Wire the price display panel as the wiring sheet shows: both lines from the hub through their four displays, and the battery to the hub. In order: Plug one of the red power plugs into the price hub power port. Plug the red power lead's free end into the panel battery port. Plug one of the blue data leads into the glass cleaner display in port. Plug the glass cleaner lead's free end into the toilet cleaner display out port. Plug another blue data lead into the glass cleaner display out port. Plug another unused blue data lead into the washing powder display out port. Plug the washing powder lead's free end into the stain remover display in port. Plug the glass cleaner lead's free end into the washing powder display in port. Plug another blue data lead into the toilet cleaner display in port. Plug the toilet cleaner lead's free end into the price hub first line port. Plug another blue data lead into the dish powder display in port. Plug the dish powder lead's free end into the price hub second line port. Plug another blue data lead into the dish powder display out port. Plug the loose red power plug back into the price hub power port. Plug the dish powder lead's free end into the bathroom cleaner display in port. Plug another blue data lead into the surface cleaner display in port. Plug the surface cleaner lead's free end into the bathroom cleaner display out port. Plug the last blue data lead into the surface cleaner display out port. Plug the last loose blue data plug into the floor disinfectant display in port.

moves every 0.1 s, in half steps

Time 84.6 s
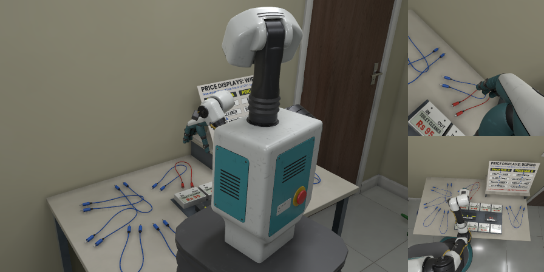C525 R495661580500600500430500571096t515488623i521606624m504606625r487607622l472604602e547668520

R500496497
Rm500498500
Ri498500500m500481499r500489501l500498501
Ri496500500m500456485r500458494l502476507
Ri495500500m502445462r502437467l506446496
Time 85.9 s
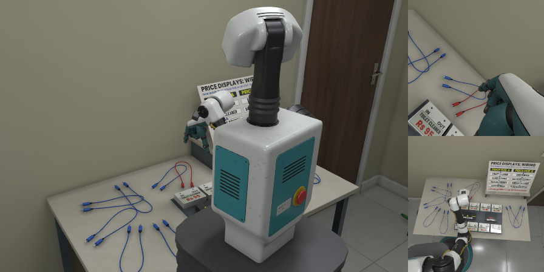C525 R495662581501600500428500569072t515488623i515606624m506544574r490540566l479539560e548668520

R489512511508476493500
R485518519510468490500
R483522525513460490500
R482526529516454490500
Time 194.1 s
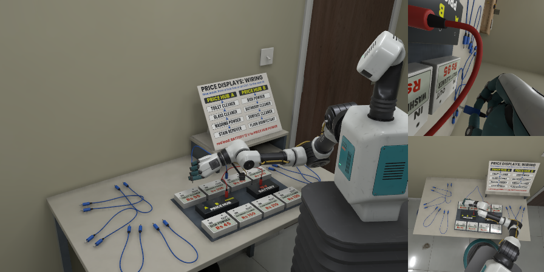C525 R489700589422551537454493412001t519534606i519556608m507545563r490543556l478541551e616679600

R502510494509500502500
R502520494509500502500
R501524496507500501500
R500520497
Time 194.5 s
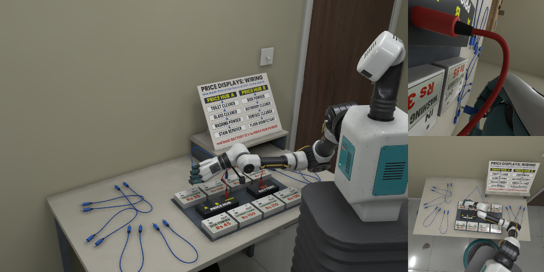C525 R490704589422548539454497411001t519534606i519556608m507545563r490543556l478541551e616683596

R500516497
R501510498
R501508498
R501506498
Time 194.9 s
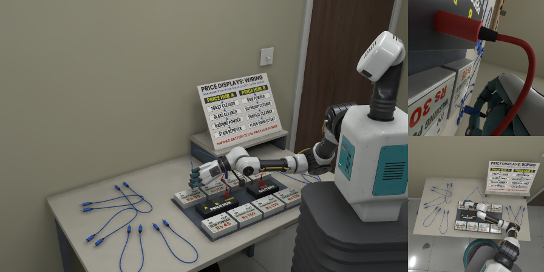C525 R490707589422548540454498411001t519534606i519556608m507545563r490543556l478541551e617684594

R500504497
R500500497
hold
hold
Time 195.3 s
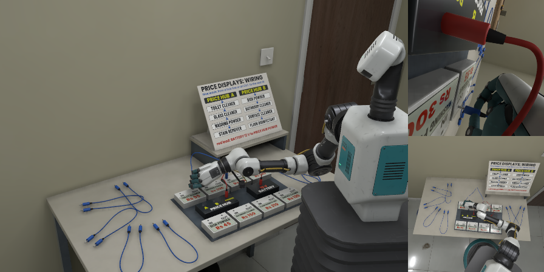C525 R490708589422548540454498411001t518534606i519556608m507545563r490543556l478541551e617685594

hold
hold
hold
hold
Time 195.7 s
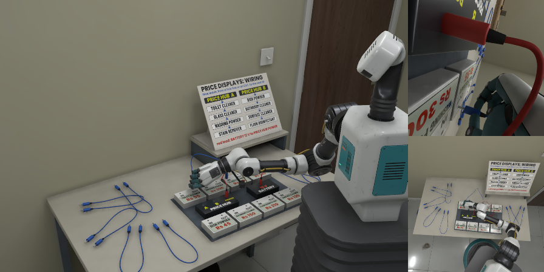C525 R490708589422548540454498411001t518534606i519556608m507545563r490543556l478541551e617685594

R501500498t501508496i502491495m500500501
R502502497500500497500t501512494i503488493
R501504498495500496500
R501506498494500498500t501515492i503486491
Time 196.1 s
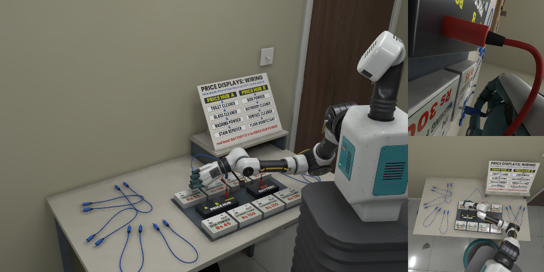C525 R490709588422549539454497411001t517535606i519556608m507545563r490543556l478541551e616684594

R502510501494500501500t503518490i504483489m500500499
R504512501494502501500t503520488i504481487
R504516501t504522486i505479485
R503520500t504524484i505477482
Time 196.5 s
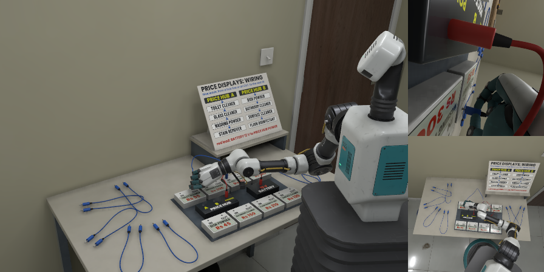C525 R490710588422550538453494412000t517535606i519556608m507545563r490543556l478541551e617684594

R503524500t505525483i506476481
R504524501
R504524501500500497500
R503516500
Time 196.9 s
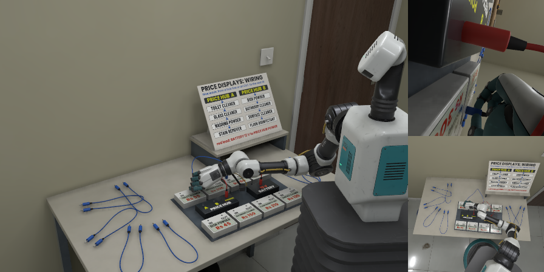C525 R490712589422549537454493412000t516536606i518556608m507545563r490543556l478541551e617685593

R503510500
R501506498
R500502497
R500498497
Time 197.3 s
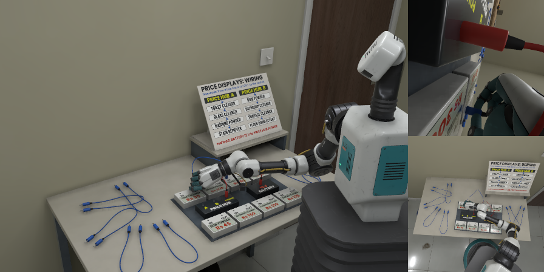C525 R490712588422550537454494412000t516536606i518556608m507545563r490543556l478541551e617685594

hold
R500498497
hold
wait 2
R501496498t504519488i504481486
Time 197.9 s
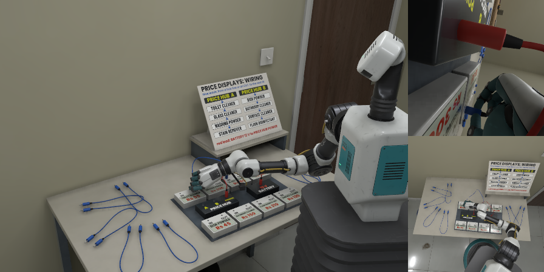C525 R490712589422551537453494412000t516536606i518556608m507545563r490543556l478541551e617685594

Rt501507496i501493496
Rt500499500i500501500
Rt500497500i500503500
Rt500494501i500505500
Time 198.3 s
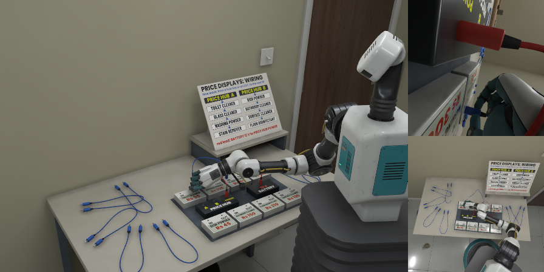C525 R490711589422551537453494412002t517534606i518557609m507545563r490543556l478541551e617685594

Rt500493501i499508499m500499505r500500503l500500503
Rt500497500i499506499m500499506r500499504l500499503
Ri499503500m500500507r500498507l501498506
R502496497t501502499m499500506r500499504
